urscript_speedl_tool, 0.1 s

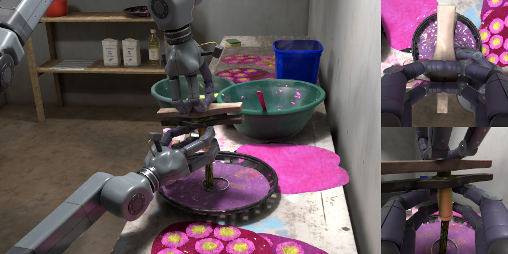R 12 472 1065, 65 -22 73, 73 -11 -68, 24, tips 20 -21 175, 22 23 175, -22 23 175, -22 -20 174. L 5 409 1065, 21 98 5, -31 11 -94, 0, tips 22 6 152, 22 -7 152, -22 -8 152, -22 6 151. Camera 1380, -2 39 92, 100 4 0

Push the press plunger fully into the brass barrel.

speedl(in_tool([0.000, 0.000, 0.000, 0.00, 0.00, 0.00]), a=5) # right
rq_move(239) # right
set_thumb([0.000, 0.000, 0.000]) # right
set_index([0.000, 0.000, 0.000]) # right
set_middle([0.000, 0.000, 0.000]) # right
set_ring([0.000, 0.000, 0.000]) # right
speedl(in_tool([0.000, 0.000, 0.000, 0.00, 0.00, 0.00]), a=5) # left
rq_move(255) # left
set_thumb([0.000, 0.000, 0.000]) # left
set_index([0.000, 0.000, 0.000]) # left
set_middle([0.000, 0.000, 0.000]) # left
set_ring([0.000, 0.000, 0.000]) # left
